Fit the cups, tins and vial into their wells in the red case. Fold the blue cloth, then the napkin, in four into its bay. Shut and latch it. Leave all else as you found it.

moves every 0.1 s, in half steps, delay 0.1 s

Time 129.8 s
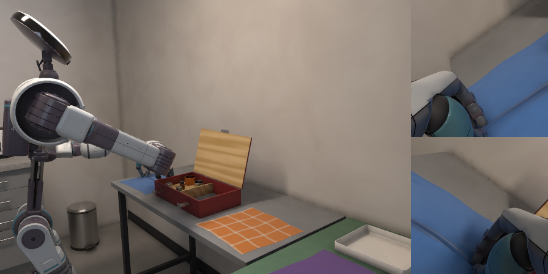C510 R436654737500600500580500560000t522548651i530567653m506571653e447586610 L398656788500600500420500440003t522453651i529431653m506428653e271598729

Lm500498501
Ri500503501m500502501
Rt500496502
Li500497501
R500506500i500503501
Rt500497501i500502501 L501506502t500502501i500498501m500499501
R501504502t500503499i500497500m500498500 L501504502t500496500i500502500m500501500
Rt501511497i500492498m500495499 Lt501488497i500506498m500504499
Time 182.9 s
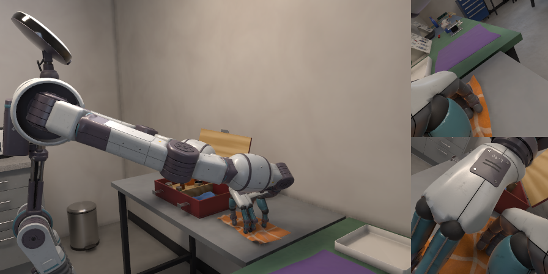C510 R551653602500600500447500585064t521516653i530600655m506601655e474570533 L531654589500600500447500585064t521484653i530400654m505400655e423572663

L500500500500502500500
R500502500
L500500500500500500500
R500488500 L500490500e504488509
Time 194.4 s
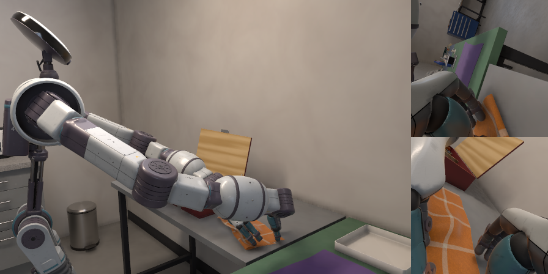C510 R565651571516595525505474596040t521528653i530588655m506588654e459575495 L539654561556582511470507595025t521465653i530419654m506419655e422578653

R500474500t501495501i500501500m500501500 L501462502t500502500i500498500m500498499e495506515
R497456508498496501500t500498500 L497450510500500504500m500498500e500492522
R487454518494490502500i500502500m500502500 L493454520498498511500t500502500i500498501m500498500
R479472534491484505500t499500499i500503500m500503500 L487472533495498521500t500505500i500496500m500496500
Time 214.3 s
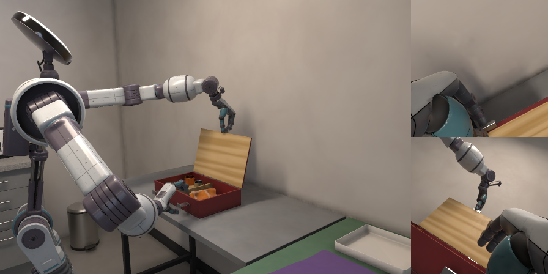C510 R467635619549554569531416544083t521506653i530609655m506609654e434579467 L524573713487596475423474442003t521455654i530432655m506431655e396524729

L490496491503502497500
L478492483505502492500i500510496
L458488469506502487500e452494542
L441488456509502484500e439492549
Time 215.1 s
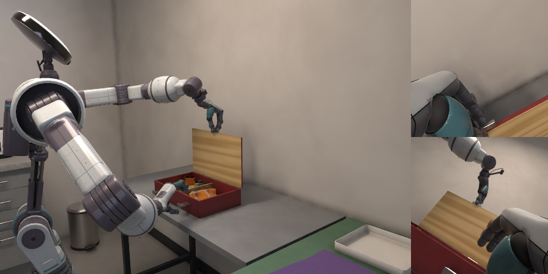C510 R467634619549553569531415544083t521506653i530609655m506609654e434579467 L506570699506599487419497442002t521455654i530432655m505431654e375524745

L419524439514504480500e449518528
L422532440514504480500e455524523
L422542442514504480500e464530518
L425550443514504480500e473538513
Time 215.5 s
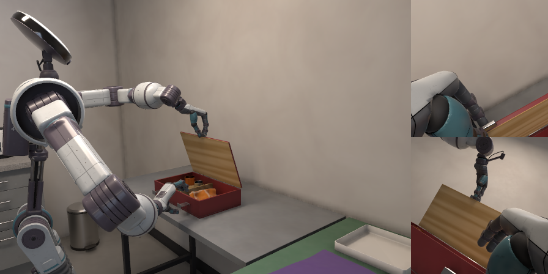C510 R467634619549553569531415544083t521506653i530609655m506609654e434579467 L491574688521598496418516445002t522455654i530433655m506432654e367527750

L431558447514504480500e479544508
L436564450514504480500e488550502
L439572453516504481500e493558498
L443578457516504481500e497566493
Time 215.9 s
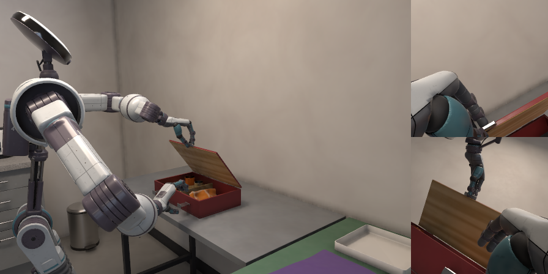C510 R467634619549554569531416544083t521506653i530609655m506609654e434579467 L475584677538592506421535450003t522456654i530433655m506433654e362536752

L449584462516504481500i499508497m500501499e500570489
L454592464518504480500e505574485
L461594470518504480500e506578481
L467596474519504482500e504576477
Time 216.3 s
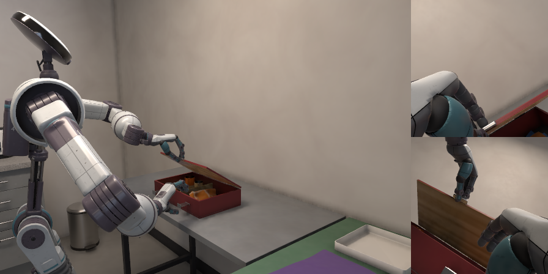C510 R467635619549554569531416544083t521506653i530609655m506609654e434579467 L463600668553584515427554458004t522458655i530434654m505432653e361551750

L476592481516504485500e504568477
L484582487514502486500i500506498e505556479
L489572493513502489500e506548481
L495560498512502491500e504536483
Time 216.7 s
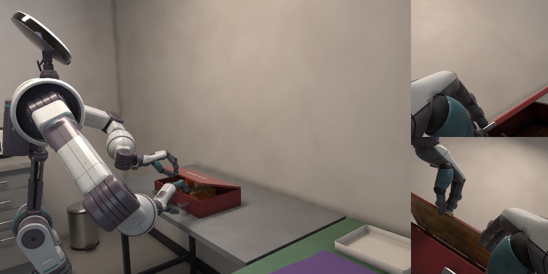C510 R467634619549554569531416544083t521506653i530609655m506609654e434579467 L457618663564574523434568467006t522460655i530434654m505432653e362565745

L500550500509500495500e503528486
L503540501507500495500e501522487
L503534503505500496500t499480494m501501501e503516490
L504530505504500499500
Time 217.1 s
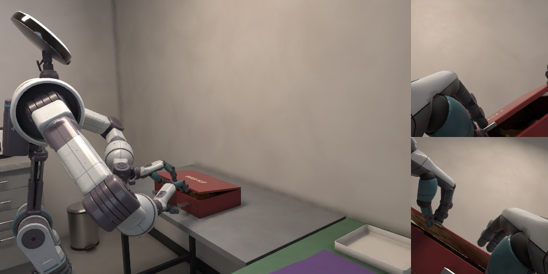C510 R467634619549553569531415544083t521506653i530609655m506609654e434579467 L455628662570566527439575473007t522461655i530434654m505432653e363573741

L506524504504500500500
L507518506504500500500
L507516506502500499500
L507514506
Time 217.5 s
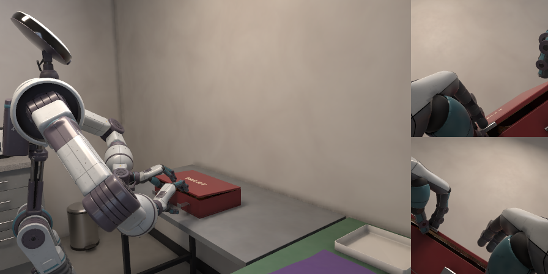C510 R467634619549553569531415544083t521506653i530609655m506609654e434579467 L454631661571564529441577475008t522461655i530434654m506431655e363576740

L507512506503500501500
L508512505
L508512505
L507510508501500502500
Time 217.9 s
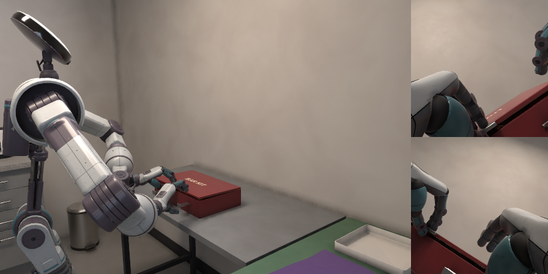C510 R467634619549553569531415544083t521506653i530609655m506609654e434579467 L454633661572563529442577475008t522461655i530435654m506431655e363577740

L507508508503500501500
L507508506t499478494i500504499
hold
L509506507
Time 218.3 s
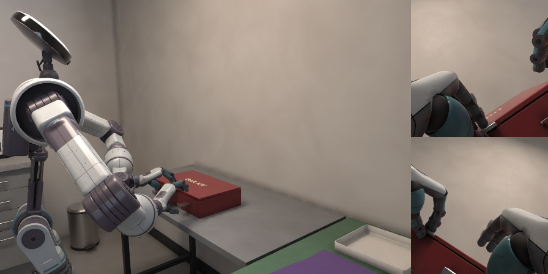C510 R467634619549553569531415544083t521506653i530609655m506609654e434579467 L454634661572563529442578476008t522461655i530434654m506431655e363577739

hold
hold
R500504506 L497504497500500500500t499483495i500503499
R500508511 L484504487t499494499i500501500m500501500e488518496
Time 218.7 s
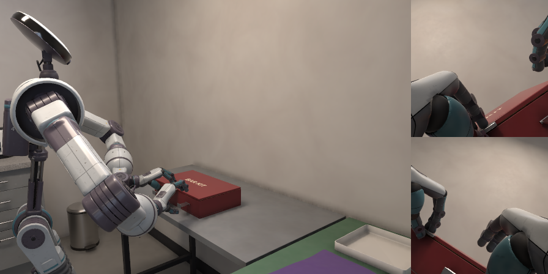C510 R467635620549553569531415544083t521506653i530609655m506609654e434579467 L454634661573562529443578476008t521460655i530433655m506430655e362578739

R496508512 L473502478t500501500i500501499m500501499e477532496
R493506511 L465496477t501504500i500501499m500500499e479530495
R493508511 L459498481502500499500t501506501i500499500m500498500
R497506514502500499500 L460498492t500502499i500494500m500495500e467520502
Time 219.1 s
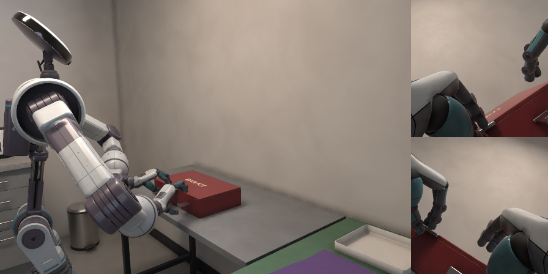C510 R466636622549554569531416544083t521506653i530609655m506609654e435582469 L448634657572563529442578476008t521461655i530434654m506431654e359583738

R497508514 L459504509501502497500t500501499i500491501m500492500e440520512
R495508515 L459506528502504495500t500503499i500488501m500490500
R492508514 L459510537503504492500t500506499i500488500m500489500
R494506513 L462510540503504492500t500508499i500488500m500489500
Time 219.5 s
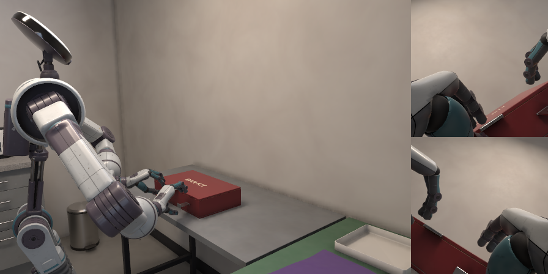C510 R465638625549553569531415543083t521506653i530609655m506609654e435585471 L439634660575560529444580478021t522464654i530423655m506421654e349586741

R494508513 L462510540502504495500t500510499i500488500m499489500e454478524
R495508515 L464508540502504495500t500511500i500489500m499489500e456474525
R497508514500502500500 L464510540502504495500t500511500i500489500m500489500e455478522
R496508512 L466512541502502495500t500511500i500489500m500489500e456480519
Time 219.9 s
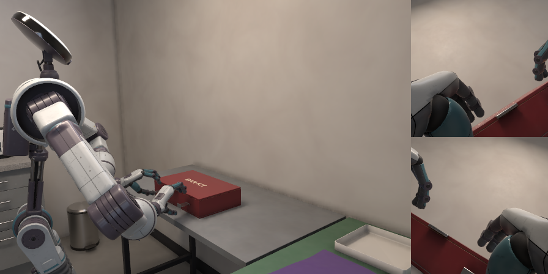C510 R464640628549553569531415543083t521506653i530609655m506609654e435588474 L431636668578556527447583481047t521475653i530409655m506407654e338581746

R494506513 L478514538502502495500t500511500i500489500m500489500
R494506513 L494520534t500512500i500489500m500489500
R495508510 L506524526501500497500t500510500i500491500m500492500
R499506509 L515518518t500506500m500496500
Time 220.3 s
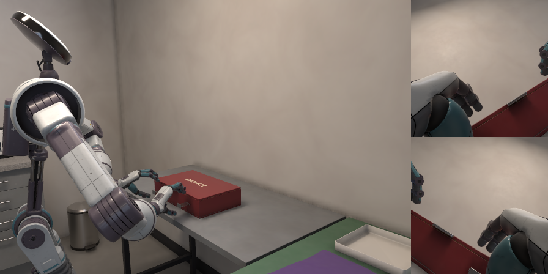C510 R463641631550553569531415543083t521506653i530609655m506609654e434591476 L427640676580553527450585483075t521489653i530395655m506393655e330578749

R509504514 L522510517500500500500
R520500518 L524502519e510488505
R524496519 L524498519
R523492515 L523494515
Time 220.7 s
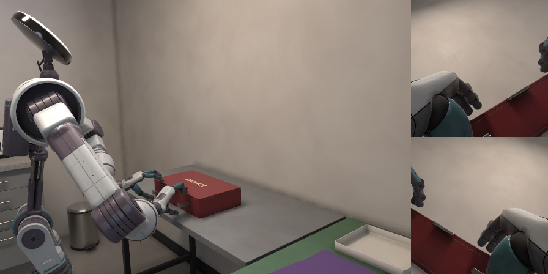C510 R466641634550553569531415543083t521506653i530609655m506609654e436593479 L432641680581553527450585483082t521493653i530391655m506391654e331577750

R519484512 L518484513
R514476510 L512474510
R509468507 L509468507e497476510
R508464505t500501500 L509464507e500476511
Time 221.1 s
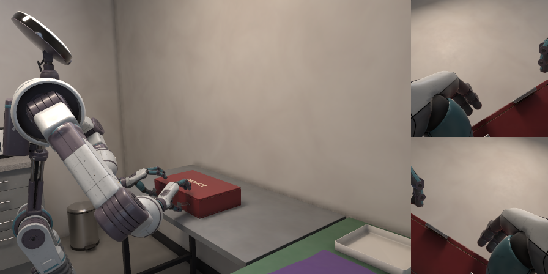C510 R469638636550553569531415543083t521506653i530609655m506609654e437593480 L435638682580553527450585483082t521494653i530391655m506391654e331574751

R511464507 L512462508e495476510
R512468510 L512466508e493480511
R516466513 L515468511e497478508
R515478511 L515480511t500499500e498484507
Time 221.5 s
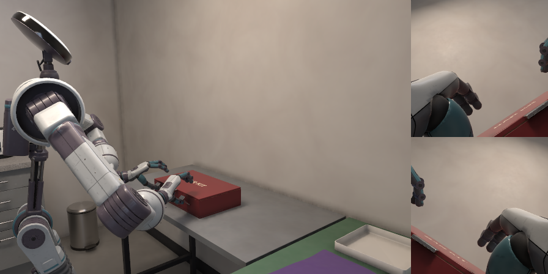C510 R472629639550553569531415543083t521506653i530609655m506609654e439590480 L438629684580553527450585483082t521494653i530391655m506391654e330568753

R515482511 L516482513
R512492510t500501501 L512492510
R512494510 L512494508
R511498507 L511496507
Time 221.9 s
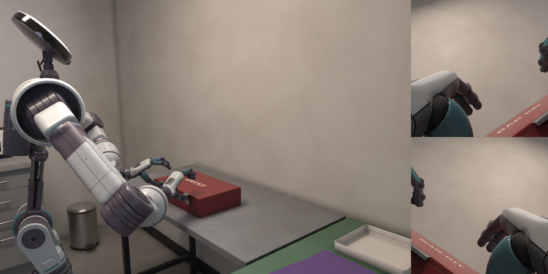C510 R475627641550553569531415543082t521507654i530609655m506609654e441589482 L441627687580553527450585483083t521494653i530391655m506391654e330566754

R506500504 L508498505t500499500
hold
Rt500501499 Lt500496500
hold
R499500498 L501502502t499495500
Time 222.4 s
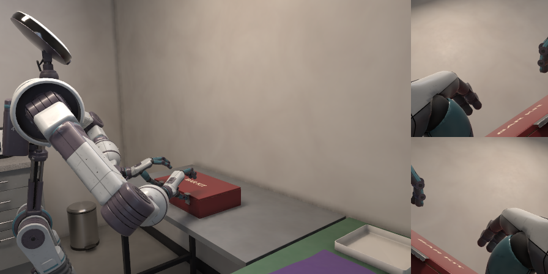C510 R476627641550553569531415543083t521506654i530609655m506609654e441590482 L441626687580553527449585483085t522496653i530391655m506391654e330566754

R485500489 L486502492
R469500475 L469502480t499494501e495508498
R461498459 L450502474e487508499
R462498446502498499500 L438500479t500501500e473506502
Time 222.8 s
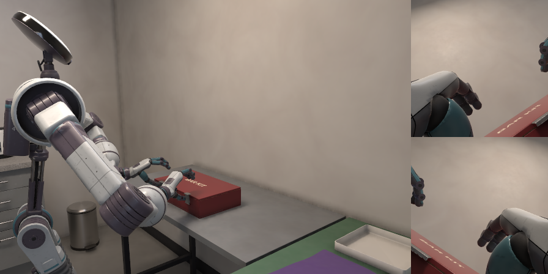C510 R472626638550553569531415543082t522507653i530609655m506609654e439587477 L437627684580553527450585483080t521491653i530391655m506391654e328567754

R474502433 L428502497e451498506
R492504424 L425502518
R505502419 L424504531e405486508
R509504417 L425506533e401484504
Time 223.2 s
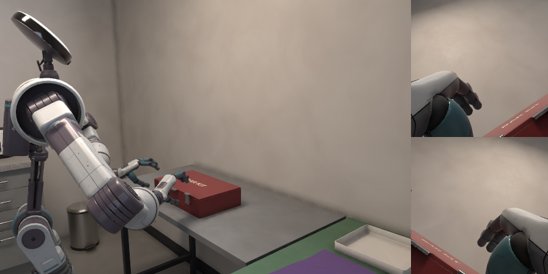C510 R467626625549552569530415543082t522507653i530609655m506609654e435580469 L423627684580553527450585483081t521493653i530391655m506391654e319566755

R509504428 L436504529
R510502447 L453500522
R506506472 L476504511
R505502492 L493502505
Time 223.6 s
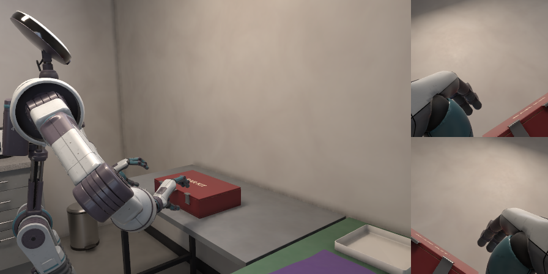C510 R469627609549552570530415543082t522507653i530609655m506609654e432569459 L409627690581553527450585483081t521493653i530391655m506391654e302562756

hold
hold
hold
hold
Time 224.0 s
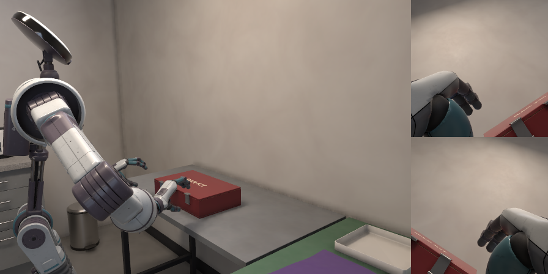C510 R469627608549552570530415543082t522507653i530609655m506609654e432568459 L409628691581553527450585483081t521493653i530391655m506391654e300562756

hold
R500500500
hold
hold
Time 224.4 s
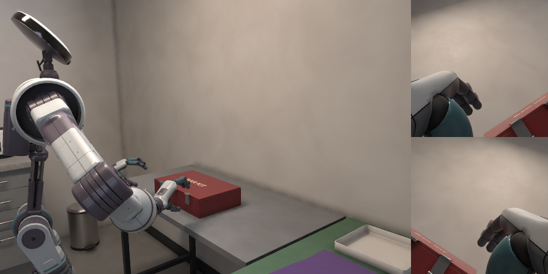C510 R469627608549552570530415543082t522507653i530609655m506609654e432568459 L409628691581553527450585483081t521493653i530391655m506391654e300562756

hold
hold
hold
hold
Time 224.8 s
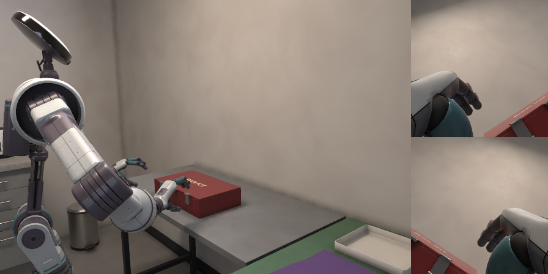C510 R469627608549552570530415543082t522507653i530609655m506609654e432568459 L409627691581553527450585483081t521493653i530391655m506391654e300562756

hold
hold
hold
hold
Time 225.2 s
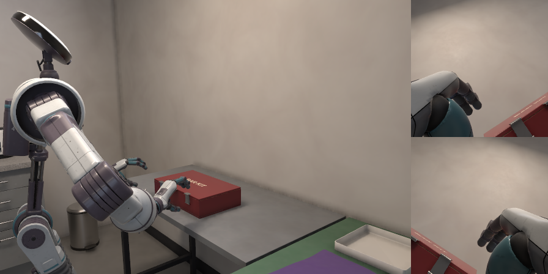C510 R469627608549552570530415543082t522507653i530609655m506609654e432568459 L409628691581553527450585483081t521493653i530391655m506391654e300562756

done
